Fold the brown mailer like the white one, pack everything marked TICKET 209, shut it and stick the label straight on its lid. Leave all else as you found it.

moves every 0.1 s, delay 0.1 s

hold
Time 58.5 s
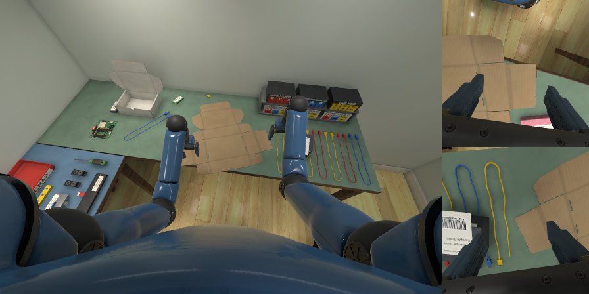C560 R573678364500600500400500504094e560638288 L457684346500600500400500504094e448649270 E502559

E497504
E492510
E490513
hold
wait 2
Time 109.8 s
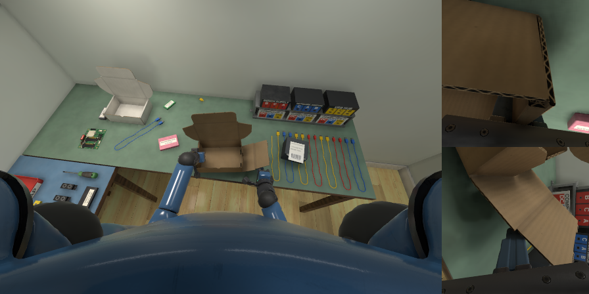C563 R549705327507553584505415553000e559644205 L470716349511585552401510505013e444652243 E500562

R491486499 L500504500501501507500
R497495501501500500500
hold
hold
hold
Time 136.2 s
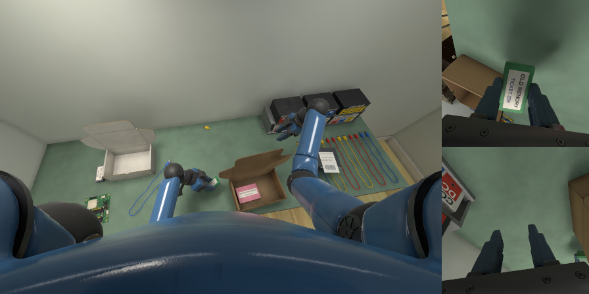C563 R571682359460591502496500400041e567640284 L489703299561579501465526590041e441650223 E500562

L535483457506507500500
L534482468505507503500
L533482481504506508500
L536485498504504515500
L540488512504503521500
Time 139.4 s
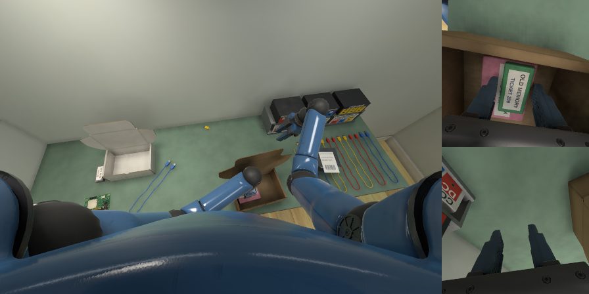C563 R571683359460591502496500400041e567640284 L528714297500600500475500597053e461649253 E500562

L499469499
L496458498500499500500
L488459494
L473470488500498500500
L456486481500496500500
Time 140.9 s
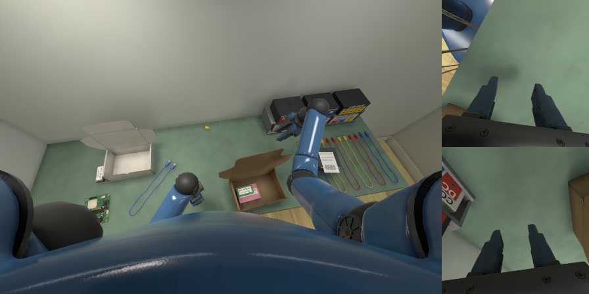C563 R571682359460591502496500400041e567640284 L466695286497600502441497581053e429646216 E500562

L450500517502486502500
L450500518501486501500
L447500520501486501500
L444499521501485501500
L443498522501485500500
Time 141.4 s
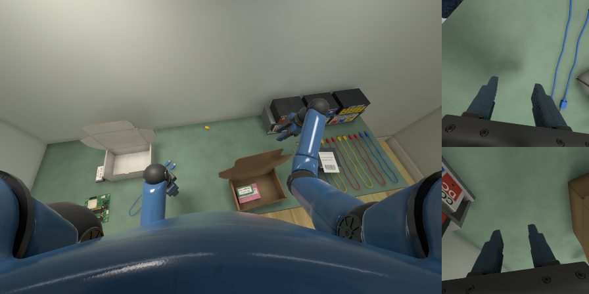C563 R571682359460591502496500400041e567640284 L437695296496600503422495562053e446647215 E500562

L442498521501486500500
L442497520500487501500
L442496520500487501500
L441496519501487500500
L441497518501487500500
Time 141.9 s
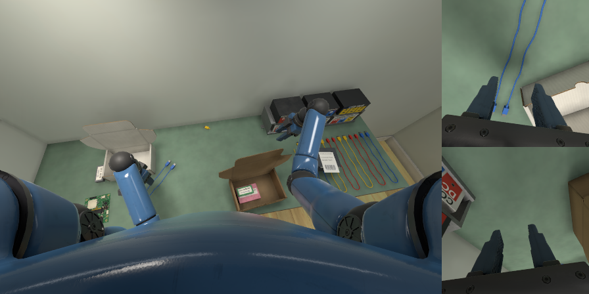C563 R571682359460591502496500400041e567640284 L406694306496600503408495539053e447651237 E500562

L440497517500488500500
L440497516500488500500
L440497515500487499500
L440499513500486499500
L440501512500486500500
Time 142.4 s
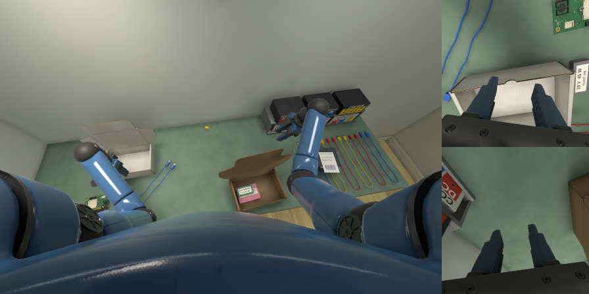C563 R571682359460591502496500400041e567640284 L374692315498600502401497516053e430649257 E500562

L441503510499485499500
L442506509499483499500
L443510508500481499500
L458509506500485499500
L480504503500493500500
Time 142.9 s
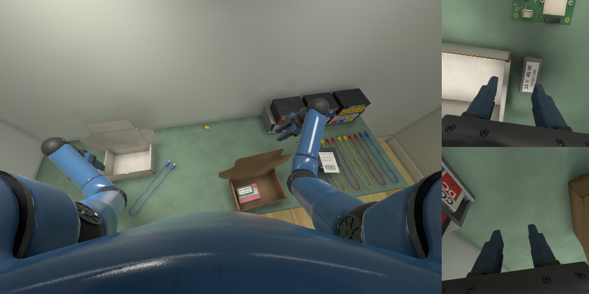C563 R571682359460591502496500400041e567640284 L342696320500600501401500484053e406638271 E500562

L495500501500498501500
hold
hold
hold
hold
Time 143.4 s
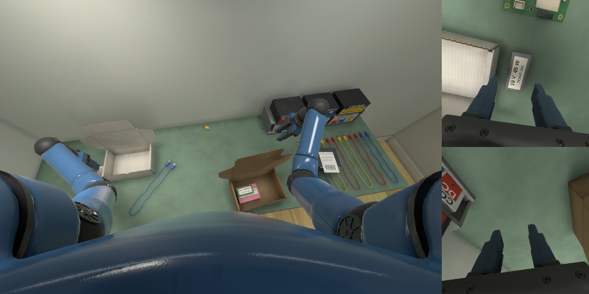C563 R571682359460591502496500400041e567640284 L337697321500600500402500478053e401635273 E500562

L499501501
hold
hold
hold
L498505501500502500500
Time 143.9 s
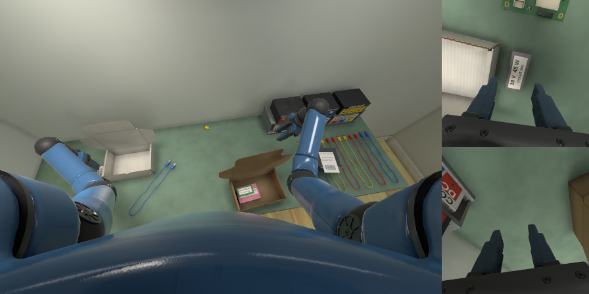C563 R571682359460592502496500400041e567640284 L337697321500600500402500478053e402635273 E500562

L495512502500503500500
L495519501
L498523500
L500525500
L500523500
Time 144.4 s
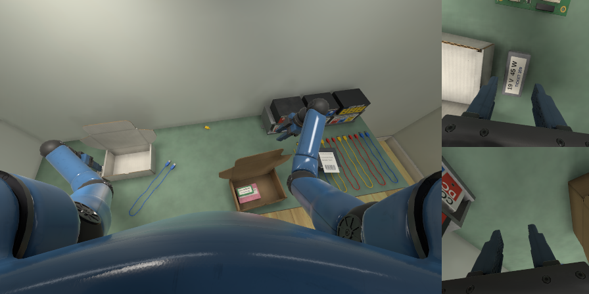C563 R571682359460592502496500400041e567640284 L336705321500600500402500481053e399633275 E500562

L500520500
L501518500
L500516500
L500514500
L500508500
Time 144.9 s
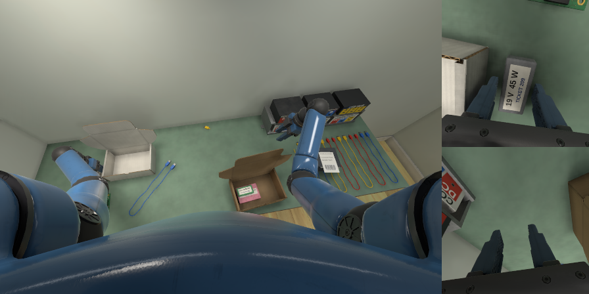C563 R571682359460592502496500400041e567640284 L336716322500600500402500481053e396630277 E500562

L500502500
hold
hold
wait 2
L500499499
hold
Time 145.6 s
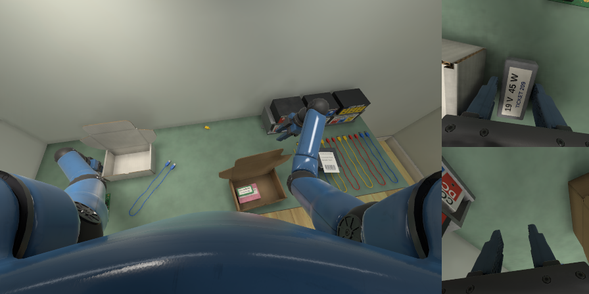C563 R571682359460592502496500400041e567640284 L336719322500600500402500481053e395629278 E500562

hold
hold
L500500500500500500485
hold
hold
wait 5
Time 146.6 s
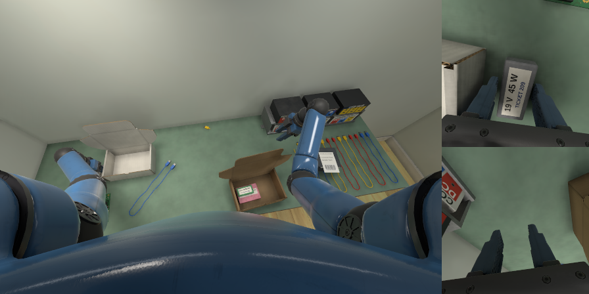C563 R571682359460592502496500400041e567640284 L336719321500600500402500481053e396629278 E500562

hold
hold
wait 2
L500485500
L500469498
L500462491
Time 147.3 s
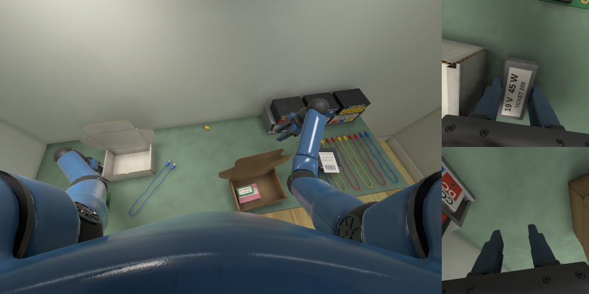C563 R571682359460592502496500400041e567640284 L336716321500600500402500481041e397631277 E500562

L501461484
L501460478
L500463476
L500478485
L500493495
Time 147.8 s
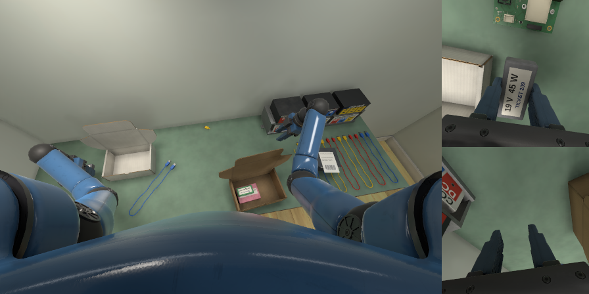C563 R571682359460592502496500400041e567640284 L336695313500600501402500481041e403638269 E500562

hold
hold
hold
hold
B498497502
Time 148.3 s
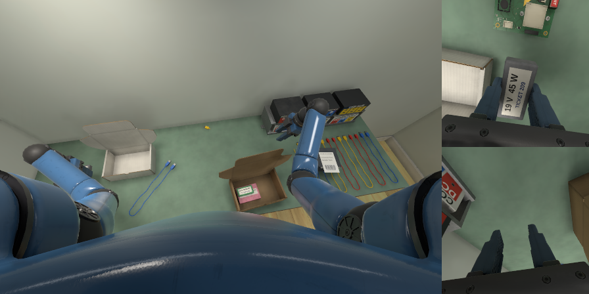C563 R571682359460592502496500400041e567640284 L336694311500600500402500481041e403638268 E500562

B494491505
B489485509
L502497498 B485479512
B482474515
B479469517
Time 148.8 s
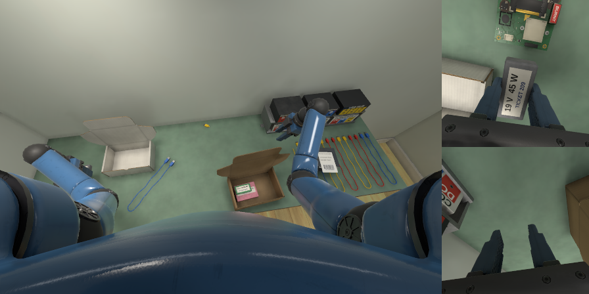C563 R571683359460592501496500400041e568640283 L336694311500600500402500481041e404638267 E500562

B476465520
B474461522
B472458524
B471456525
B470455526
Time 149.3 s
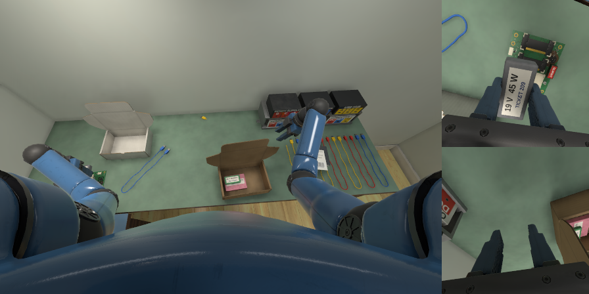C563 R571682359460592502496500400041e568640284 L336694311500600500402500481041e404638268 E500562

B470455526
B470456526
B471457525
B473459523
B475462522
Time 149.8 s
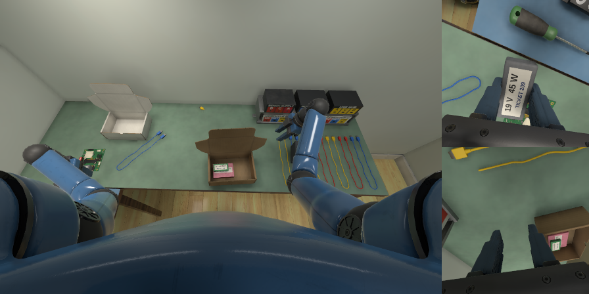C563 R571682359460591502496500400041e567640284 L336693312500600500402500481041e403638269 E500562

B477466520
B480470517
B483475514
B486480512
B490486508
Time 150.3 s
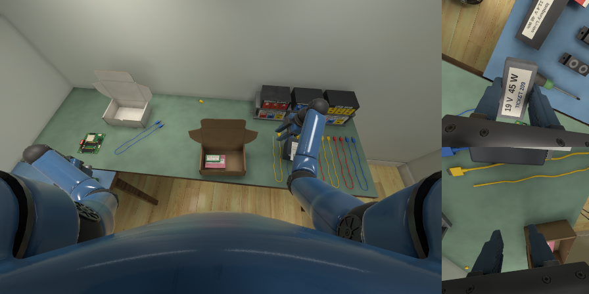C563 R571682360460591502496500400041e567640285 L336693312500600500402500481041e403638269 E500562

B495493504
hold
hold
hold
hold
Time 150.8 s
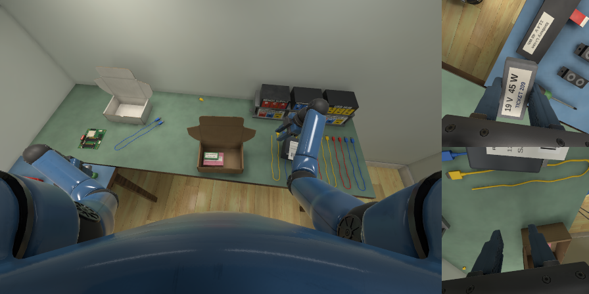C563 R571682359460591502496500400041e567640284 L336693311500600500402500481041e403638268 E500562

hold
hold
hold
hold
hold
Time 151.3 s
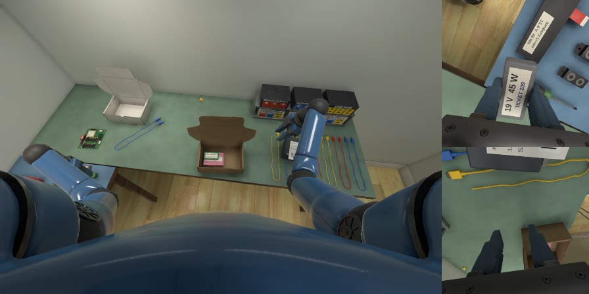C563 R571682359460591502496500400041e567640284 L336693312500600500402500481041e403638269 E500562

hold
L527499504500501500500
L553499508500503500500
L564500509500503500500
L564499510500503500500
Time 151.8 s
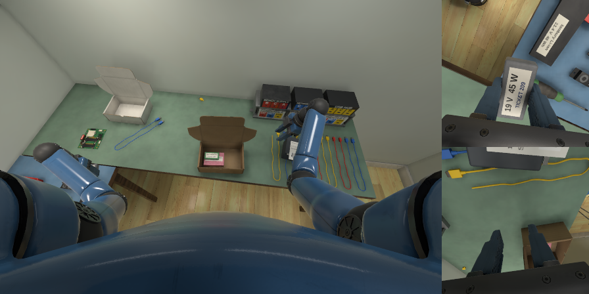C563 R571682359460592502496500400041e568640284 L348694313500600500401500483041e412642266 E500562

L563499510500503500500
L561499510500503499500
L561500510500503499500
L562500510500503500500
L562499510500503500500
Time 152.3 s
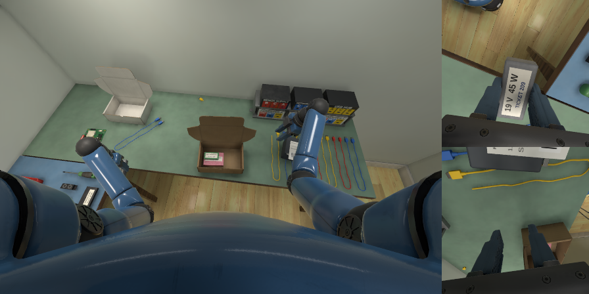C563 R571682359460592502496500400041e567640284 L381693319499600500401499488041e432650258 E500562

L562498510500503499500
L563499510500503499500
L562500510500503499500
L561500510500502499500
L561500510500502499500
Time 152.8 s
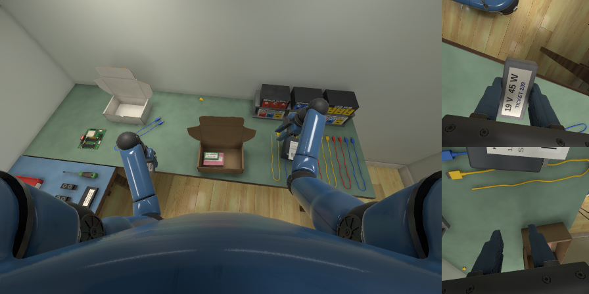C563 R571682359460592502496500400041e567640284 L416693324499600500400499494041e441651250 E500562

L562500511500502499500
L563500511500502499500
L562500510500502499500
L562501510500502499500
L562501511500502499500
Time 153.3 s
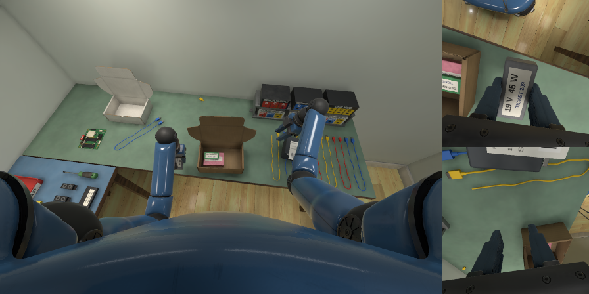C563 R571682359460592502496500400041e567640284 L450693330499600500400499498041e445651252 E500562

L562501511500502499500
L562502511
L562502511500501500500
L562502511500502500500
L563502511500502499500
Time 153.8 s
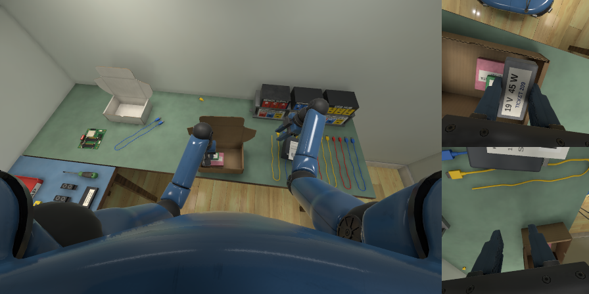C563 R571682359460592502496500400041e567640284 L484695336499600500400499501041e453649263 E500562

L563503511
L558502510501501499500
L536500506
L512499502500500499500
hold
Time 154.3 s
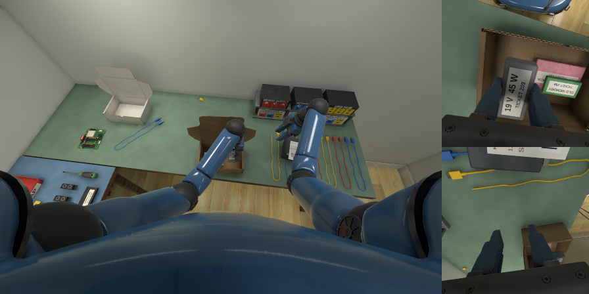C563 R571683359460592502496500400041e567640284 L513696340499600500400499504041e467642275 E500562

L499499500
L500501500
L501512500
L501523500500501500500
L501528500
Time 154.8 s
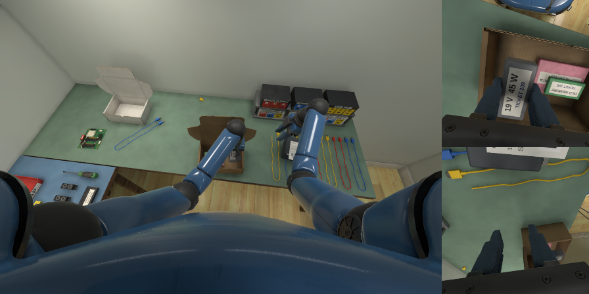C563 R571682359460592502496500400041e567640284 L514699341500600500400500504041e467642275 E500562

L500528500
L500527499
L500524499
L500519499
L500513500
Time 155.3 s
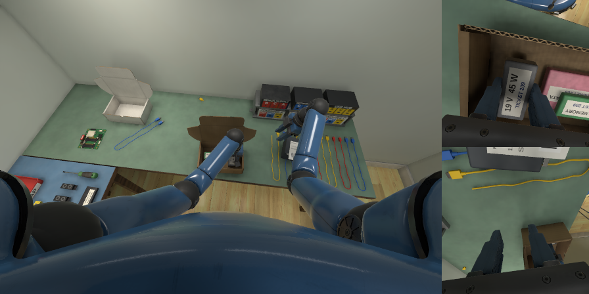C563 R571682359460592502496500400041e567640284 L514714340500600500400500504041e468642276 E500562

L500506500500501500500
hold
L499500499500500500500
hold
R496499500500500500505 L500500499500500500510
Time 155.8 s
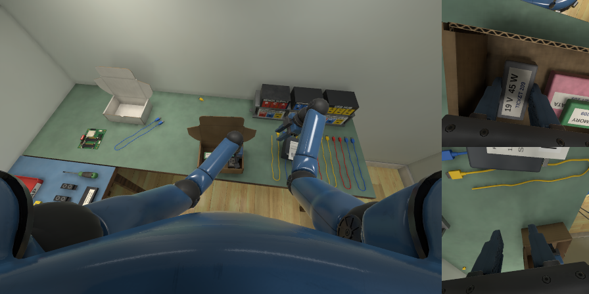C563 R571682359460592502496500400041e567640284 L514718340500600500400500505041e468641277 E500562

R477497500
R457494500 L500497500
R448492499500501500500 L499480500
R450492498 L499461500
R470495498 L500454500
